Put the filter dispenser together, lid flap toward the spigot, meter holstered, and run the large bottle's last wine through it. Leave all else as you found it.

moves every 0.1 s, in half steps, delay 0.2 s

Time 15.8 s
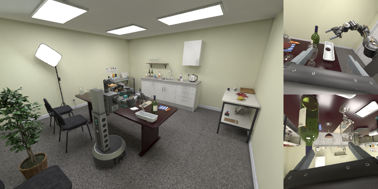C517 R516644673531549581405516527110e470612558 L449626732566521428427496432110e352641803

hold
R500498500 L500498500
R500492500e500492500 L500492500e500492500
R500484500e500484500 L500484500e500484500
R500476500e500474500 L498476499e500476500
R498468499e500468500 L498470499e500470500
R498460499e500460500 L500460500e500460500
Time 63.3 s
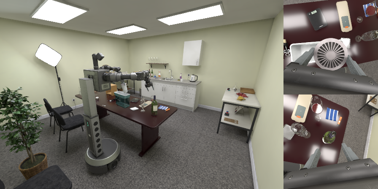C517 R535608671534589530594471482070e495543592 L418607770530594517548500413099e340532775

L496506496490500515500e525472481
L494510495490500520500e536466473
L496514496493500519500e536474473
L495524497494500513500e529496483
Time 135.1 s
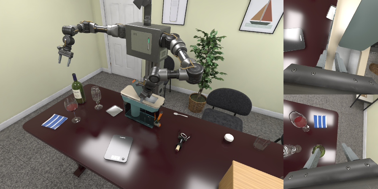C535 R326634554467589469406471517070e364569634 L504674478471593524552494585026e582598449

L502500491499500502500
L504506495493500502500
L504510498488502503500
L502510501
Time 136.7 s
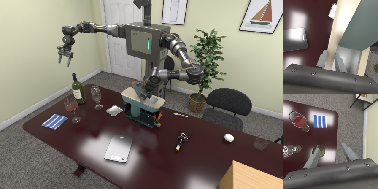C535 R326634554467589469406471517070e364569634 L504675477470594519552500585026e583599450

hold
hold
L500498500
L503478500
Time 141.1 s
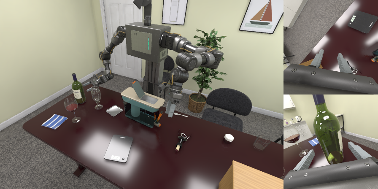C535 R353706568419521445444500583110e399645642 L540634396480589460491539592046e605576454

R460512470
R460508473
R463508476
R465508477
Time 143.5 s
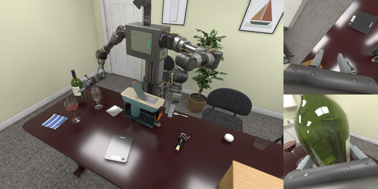C535 R339698556422521441439498579099e391639639 L539634396480589460491539592046e605576454

R531410458503460510500
R534412458503460510500
R534410458503460510500
R534412458502460507500e466428514
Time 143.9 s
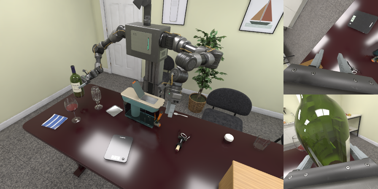C535 R345681547441521422420492559099e381622647 L539634396480589460491539592046e605576454

R534412458501460508500
R535414456501460508500
R536418455500460510500
R538420456500460510500
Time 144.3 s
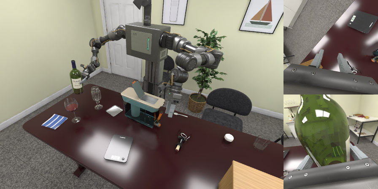C535 R350667540459521411409488539099e376612649 L539634395480589460491539592046e605576454

R539424454500460510500
R541430451500460510500
R545438446498460509500
R546446445498460509500
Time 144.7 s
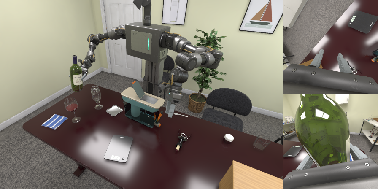C535 R357654532482521404403482514099e373603650 L539634396480589460491539592046e605576454

R549452442497460508500
R549460442495460509500
R551470439495460509500e484504436
R554476435497460510500e483502428
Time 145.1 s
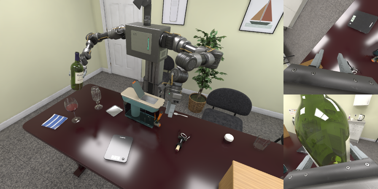C535 R367643520511520403404476484099e370601642 L539634395480589460491539592046e605576454

R555484434497462508500e485502419
R555492434495462509500e490510416
R558500434494462508500e495512407
R558504434495462509500
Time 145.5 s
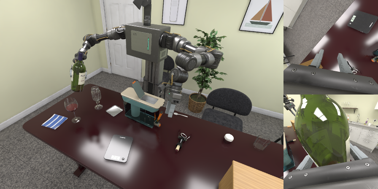C535 R375640509532520407412470463099e367601632 L539634395480589460491539592046e605576454

R559508432495462506500
R556510432495462506500
R557514435495462506500
R554514435494464508500
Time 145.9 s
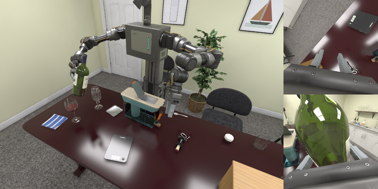C535 R386642496555519418426465442099e367603612 L539634395480589460491539592046e605575454

R553518437493466505500
R549518442493468505500
R531510464495480503500
R514500486498492503500
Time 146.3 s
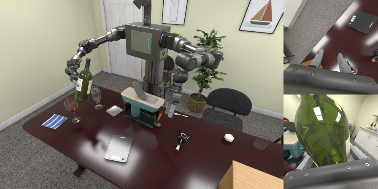C535 R398646481575518436447459426099e374604583 L539634395480589460491539592046e605575454

hold
hold
hold
hold
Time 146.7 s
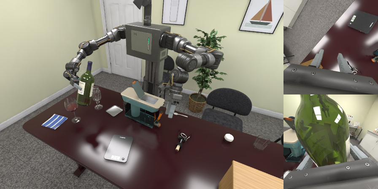C535 R401647478578519441452458423099e376604579 L540634395480589460491539592046e605575454

hold
hold
R504494501498500499500
hold
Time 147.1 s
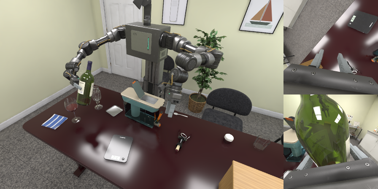C535 R401647478578519441452458423099e376604579 L539634395480589460491539592046e605575454

hold
R500496503
hold
B500500502
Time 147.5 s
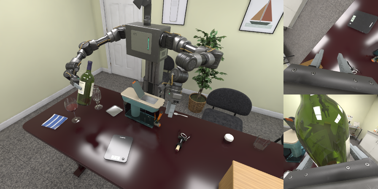C535 R401647478578519441452458423099e376604579 L539634395480589460491539592046e605575454

B500500509
B500500519
R504494501 L506498502 B500500531
B500500541
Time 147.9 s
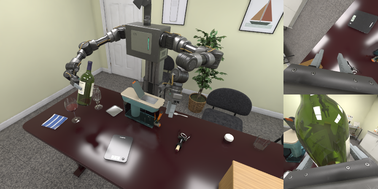C535 R402647476579519442453458423099e376604575 L542634396481589460489539592046e608575456

R507494498 B500500550
L507500501 B500500557
L505500504500498500500 B500500566
R503494502 B500500572
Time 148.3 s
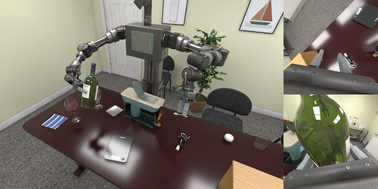C535 R415647465585519450461458418099e378604562 L562634399485589458480539590046e620575465

L502498504 B500500577
R504494501 L503498502 B500500581
B500500585
B500500585
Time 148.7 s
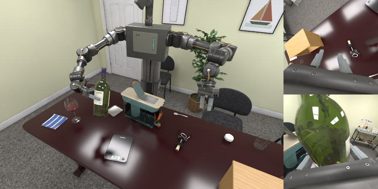C535 R442647447593519468478458412099e387604535 L599634411494590456462539584046e643575487

B500500586
B500500585
B499500582
B499500578
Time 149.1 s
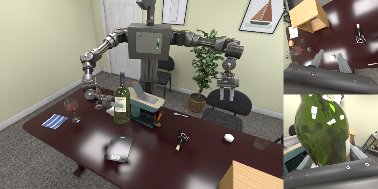C535 R480647432598519491500458409099e405604504 L641635435505590456443539573046e665575520

B500500572
B501500567
R496496502 B500500559
B500500551
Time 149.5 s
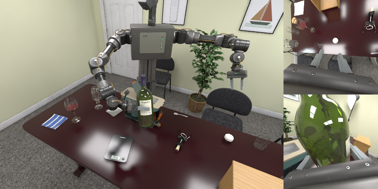C535 R521647427597519515522458412099e432604477 L676634470515589458427539556046e679575561

R496496502 L497498500 B500500541
B500500532
R494496501 B500500522
L497498500 B500500511
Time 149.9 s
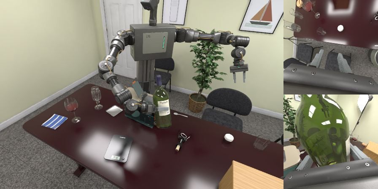C535 R541647429594519527533458416099e445604468 L690634491520590460421539547046e681575578

R493496499 L497498498
hold
L497498500
hold
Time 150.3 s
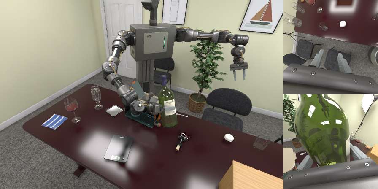C535 R548647430593519531536458417099e450604465 L694634498522589461419539543046e681575584

hold
R502522504
R503548502
R503566502
